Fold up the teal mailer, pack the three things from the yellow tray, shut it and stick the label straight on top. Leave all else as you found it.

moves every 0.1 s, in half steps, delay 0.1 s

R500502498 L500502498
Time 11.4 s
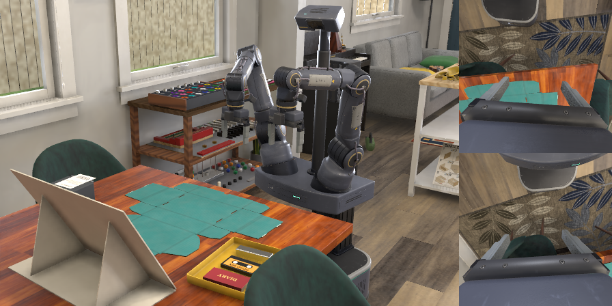C517 R504652769500600500569500427110e519580844 L545632682500600500569500428110e608584726

R500498498 L500498498
R500490498e501490506 L498492498e502490502
R500480498e502478504 L498482498e500478502
R500470498e502468504 L500472496e502466502
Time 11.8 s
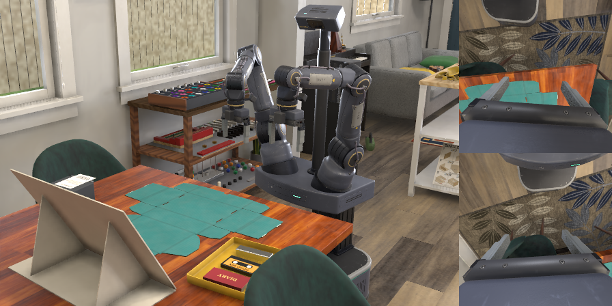C517 R504650770500600500569500428110e519579844 L546630683500600500569500428110e609583726

R500464496e502462504 L500464496e502460502
R498456496e502458504 L500456496e500458502
R498446498e503456506 L500446498e500456502
R500450498e503458506 L500454498e500456502
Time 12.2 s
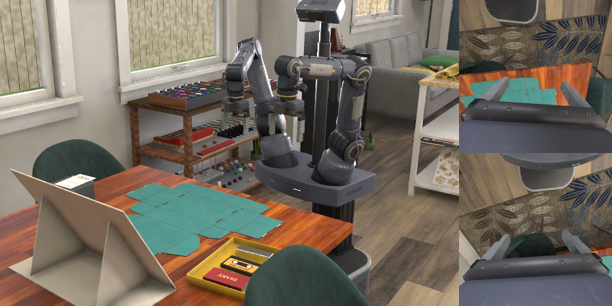C517 R504641769500600500569500427110e519572844 L545621682500600500569500428110e608575726

R500456496e501458506 L500460498e502456502
R500462496e502458504 L500462496e502456502
R500460498e501456506 L500458496e502456502
R500458498e501458506 L500458496e500456502
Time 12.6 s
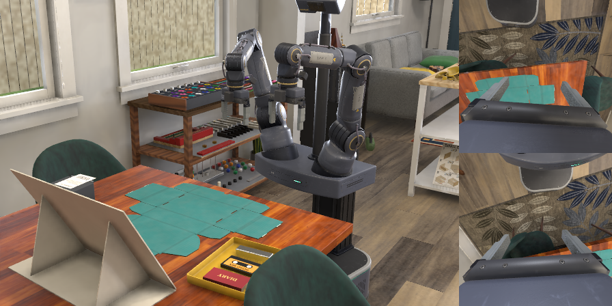C517 R504632769500600500569500427110e519563844 L545611682500600500569500428110e608566726

R500458498e501458506 L498460498e500456502
R500462496e501458506 L498462498e502456504
R500460496e503458506 L500462496e502456502
R498460498e503458506 L500462496e502456502
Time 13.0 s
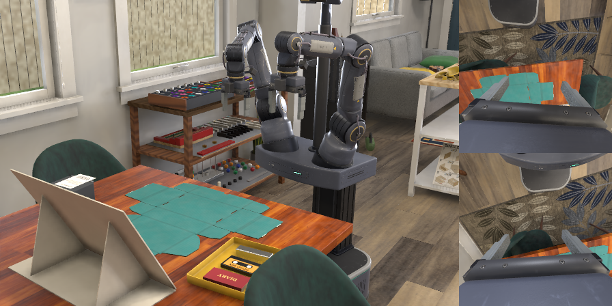C517 R504623769500600500569500427110e519554844 L545603682500600500569500428110e608557726

R500456498e503456506 L500458496e502454502
R500458496e501456506 L500458498e502454504
R500460496e501456506 L500460498e502454502
R498460498e501456506 L500460496e502456502
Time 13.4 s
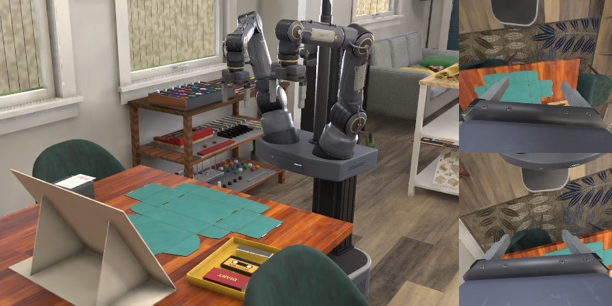C517 R504613769500600500569500427110e519545844 L545593682500600500569500428110e608548726

R500456498e503458506 L500458496e502456502
R500456496e503458506 L498458496e502456504
R500458496e501458506 L498458498e502456504
R500460496e501458506 L500460496e502456502
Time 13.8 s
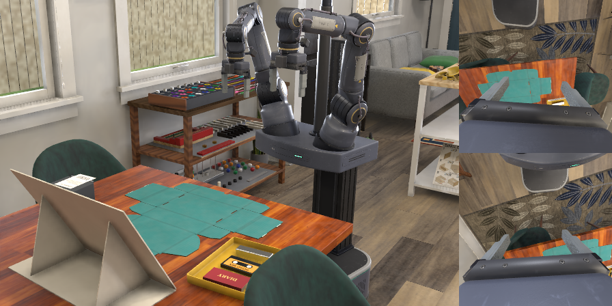C517 R504604769500600500569500427110e519536844 L545584682500600500569500428110e608540726

R500462498e501458506 L500462496e502456502
R500460498e503458506 L500462496e502456502
R498460498e503456506 L498462498e502454504
R498466496e501456506 L500468498e504454502
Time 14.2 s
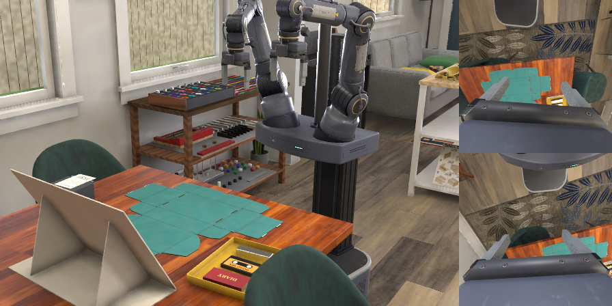C517 R504596770500600500569500427110e519527844 L545576682500600500569500428110e608531726

R500478496e500464504 L500478496e504462502
R500488496e501480506 L500488496e504478502
hold
hold
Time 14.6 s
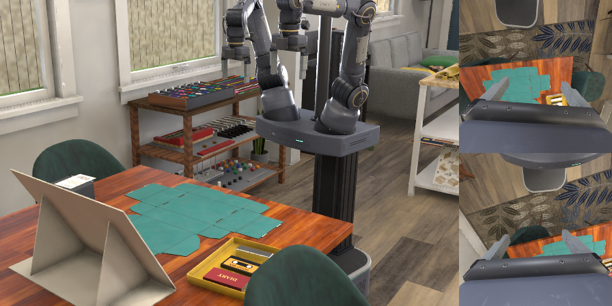C517 R504592769500600500569500427110e519520843 L545572682500600500569500428110e608523726

hold
hold
hold
B507501503
B519503508
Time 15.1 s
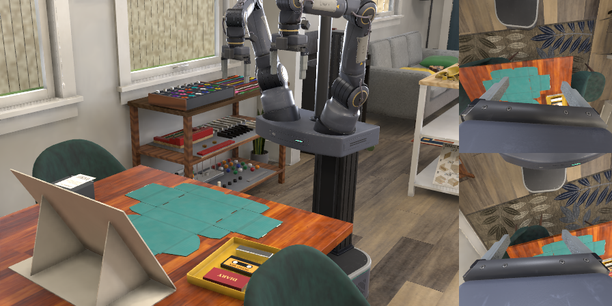C517 R504592769500600500569500427110e519520843 L546571682500600500569500428110e608524726

B534505514
B546508519
B555510524
B558511527
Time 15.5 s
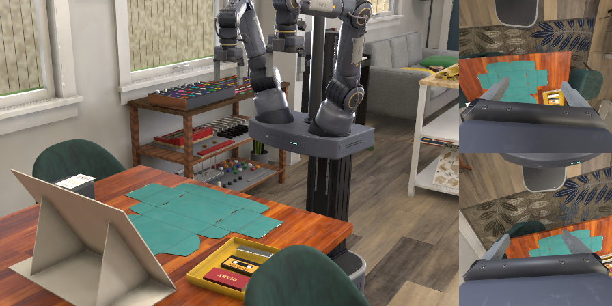C517 R496591753500600500572500430110e509520829 L541571668500600500572500430110e602524716

B560511528
B555509524
B549508521
B539506517
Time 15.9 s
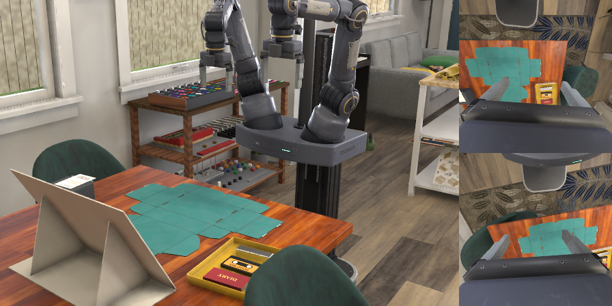C517 R485592726500600500577500436110e493520802 L537572644500600500577500436110e593524696

B524504510
B511502505
hold
hold
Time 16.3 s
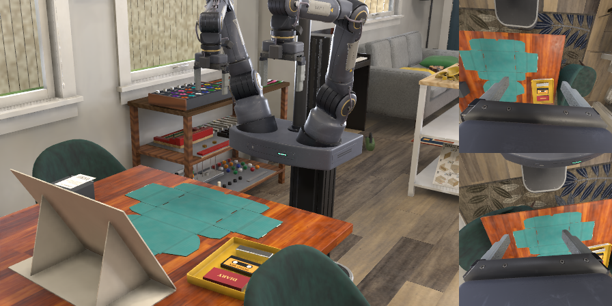C517 R483591716500600500579500438110e486520790 L537571636500600500579500438110e590524687

hold
hold
hold
hold
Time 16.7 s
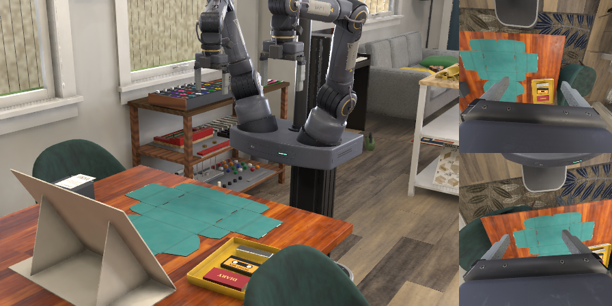C517 R483591716500600500579500438110e486520790 L537572636500600500579500438110e590524687

hold
R478544497500500500460 L495554509500500500460
R460586495500498500460 L492606519500498500460
R450608496500498500460 L491632525500498500460
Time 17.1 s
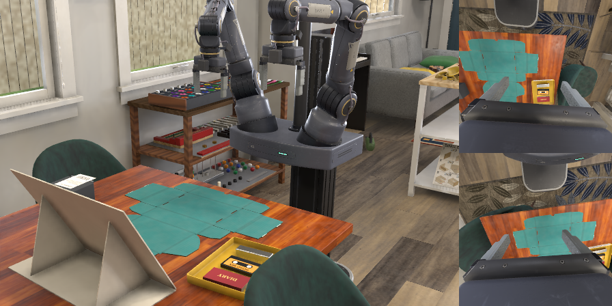C517 R480597716500600500579500438110e486520789 L537579638500600500579500438110e591524687

R452602497500498500500 L493626525500498500500
R452604497500498500500 L495628530
R452602497500498500460 L493626527500498500460
R454602497500498500460 L491626525500498500460
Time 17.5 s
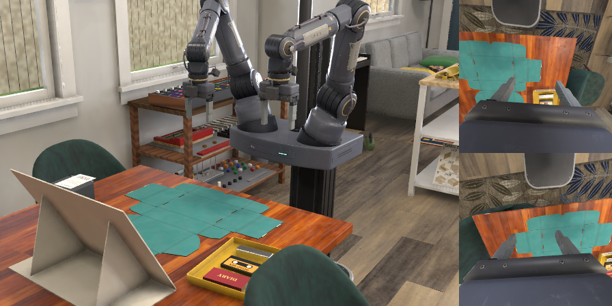C517 R471619716500600500580500440074e481522780 L535605644500600500580500439078e592524687

R452602497500498500460 L491626525500498500460
R452604497500498500460 L493628527502498500460
R452602497500498500461 L493626525500498500460
R452604497 L493628527500498500473
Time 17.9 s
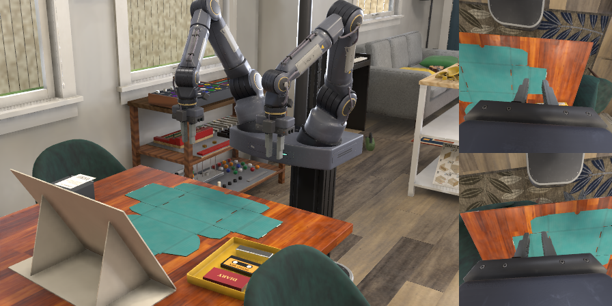C517 R461640715500600501581500441017e473528768 L534632650501600500581500441020e586527682

R454600495498498502500 L493626525500498502500
R458598493 L492624521
R467598492500498500500 L492622515500498500500
R473592489 L490612503
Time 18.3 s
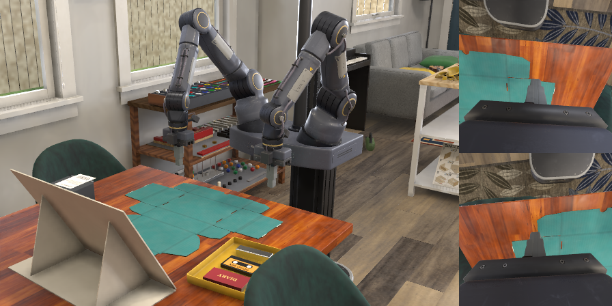C517 R452661715500600500581500442000e464538757 L533658655500600500581500442000e573535673

R481578488 L489592493
R491544491 L493554491
R496516496
hold
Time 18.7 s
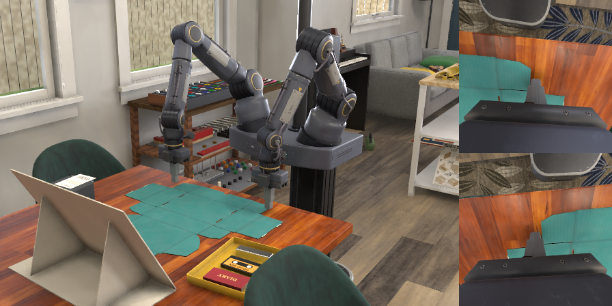C517 R449674713500600500582500442000e458549748 L531674655500600500582500442000e562546667

L498502498
R498504498
hold
R498504496 L498504496
R496506496 L497506494
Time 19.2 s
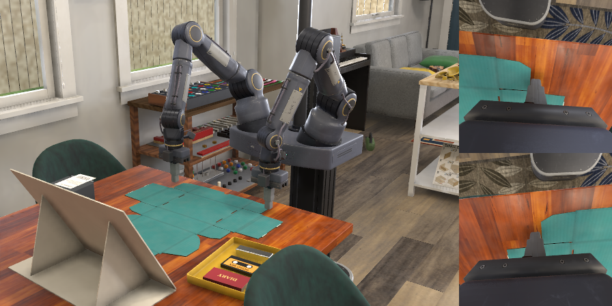C517 R449674713500600500582500442000e458549748 L531673655500600500582500442000e561547666

R496506496
hold
hold
R500516496 L498516500
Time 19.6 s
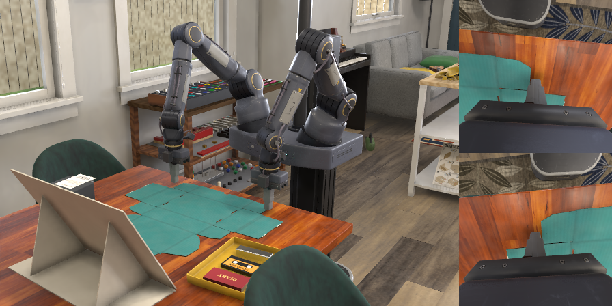C517 R449674713500600500582500442000e458549747 L531674654500600500582500442000e561547666

R502528496 L498528502
R505524494 L496524504
R505508493 L492510503
R505500493 L492498503
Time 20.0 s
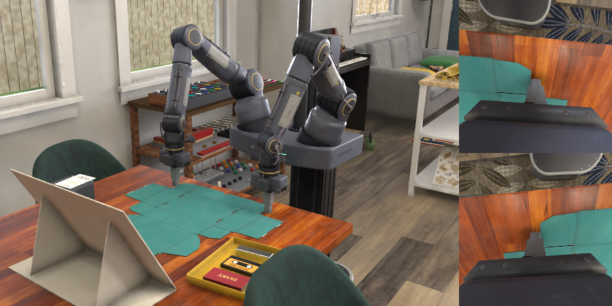C517 R450677712500600500581500442000e458551745 L531677655500600500582500442000e559549665

R505492494 L494490501
R505482494 L492482501
R505476493 L490476503
R507474491 L487474505
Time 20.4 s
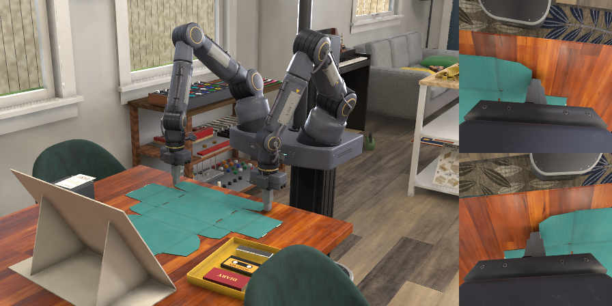C517 R451674712500600500581501442000e459550746 L530674655501600500582499442000e559548667

R511476489 L487476507
R514476487 L483476508
R514480487 L483480506
R498502498 L498502498
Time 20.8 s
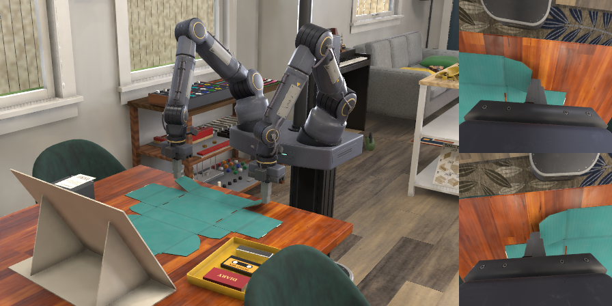C517 R452669711499600501581501442000e461546748 L529669656501600499582499442000e561544669

R483530508 L514530485
R481550508 L514550485
R489550505 L505550491
R500530498 L498530500
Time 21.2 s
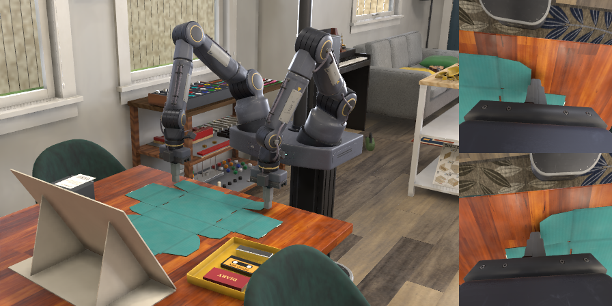C517 R450675712500600500582500442000e459549747 L531675655500600500582500442000e561546667

R505506494 L494504503
R509480491 L487478507
R514462487 L483462508
R523454478 L474456515
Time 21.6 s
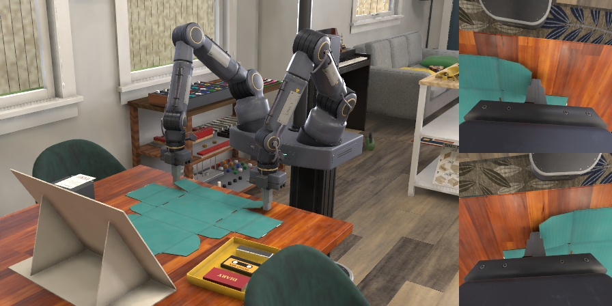C517 R451674711500600500581500442000e459550746 L530674656500600500582499442000e559547667

R533458474 L465458520
R544470465 L452470531
R555486458 L441484538
R560500454498500498500 L437500541502500502500
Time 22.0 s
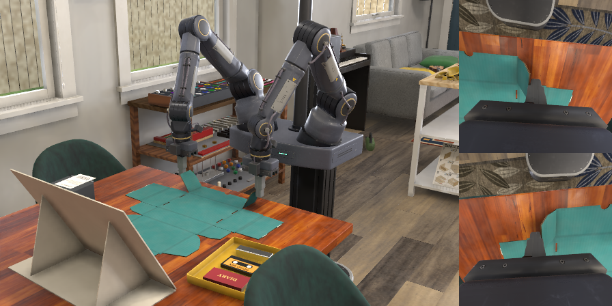C517 R458665706500600500582500442000e464543747 L522665661500600500581500442000e560542672

R555506456496500496500 L441506538504500504500e482496516
R549518461491500489500 L450518533509500513500e496506496
R544532465486500480500 L454532529514500520500
R531540473485500476500 L463540522517500524500
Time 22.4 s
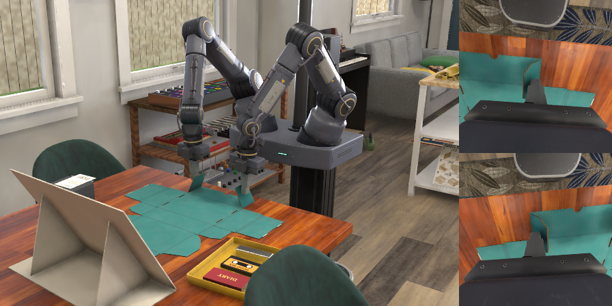C517 R470667698505600496581493442000e468544741 L511667669494600504581507442000e554544674

R522540480485500476500 L472540515518500522500
R514532487486500480500 L483532508514500520500
R507522493489500487500 L489522505510500515500
R502512496495500493500 L496512502
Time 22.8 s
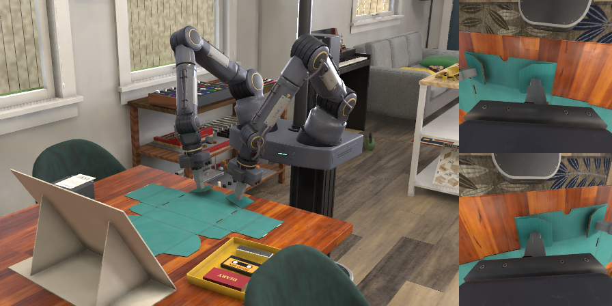C517 R474674695520597486579475444000e457553743 L506674672479597514579525444000e558552664

R500504498 L498504498500500500500
R490474503507500511500 L507474491491500489500
R479440510516500522500e565424509 L516442482486500478500
R467416510516500522500e561418529 L521416472486500478500
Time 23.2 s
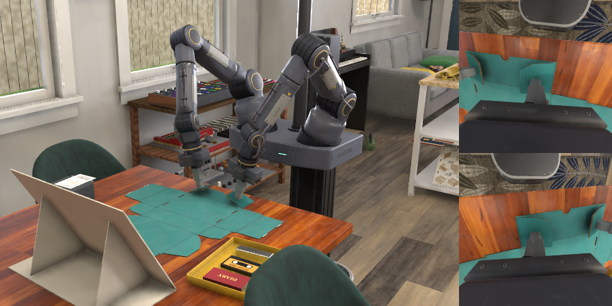C517 R473671695517598487580479444000e457552744 L507670671482598512580521443000e558551664

R451412504512500516500 L519412456488500483500
R423440483509500513500 L511438425491500487500
R399476464509500511500 L500476393493500489500
R389504453509500509500 L492504378493500489500
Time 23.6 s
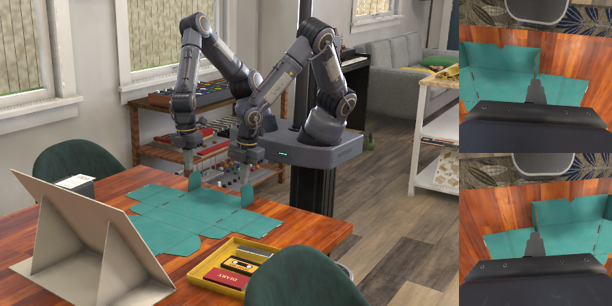C517 R461655695506600495581493442000e465542749 L511655660494600504581507442000e562540672

R391514451507500509500 L488514380493500489500
R399528448505500507500 L483528387495500493500
R404542441 L478542393
R411556435500500502500 L472556396
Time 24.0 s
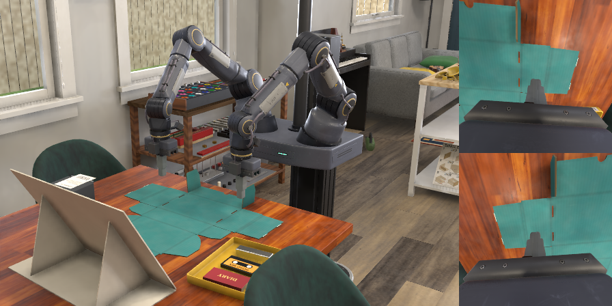C517 R439659685501600500582499442000e460552742 L508659636500600501582501442000e558550665

R415560436 L467560400
R419562434 L465562401498500500500
R423558435 L465558405
R449540456 L477538439
